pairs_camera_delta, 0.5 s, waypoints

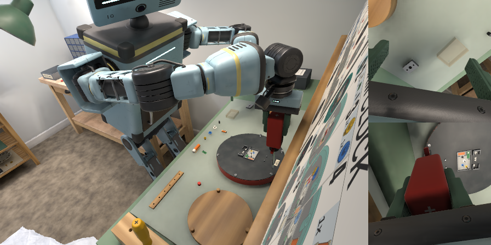R 269 19 636, 16 82 55, -84 -18 52, 42. L 283 -119 1000, 18 81 56, -97 7 22, 110. Base. Camera 651, -18 -80 -57

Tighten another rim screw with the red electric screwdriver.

R: position x=+46 y=-59 z=+52 rotation rx=+0.0 ry=+6.5 rz=+1.8 grip=-10 | L: position x=+0 y=+1 z=+1 rotation rx=+0.0 ry=-0.1 rz=+0.1
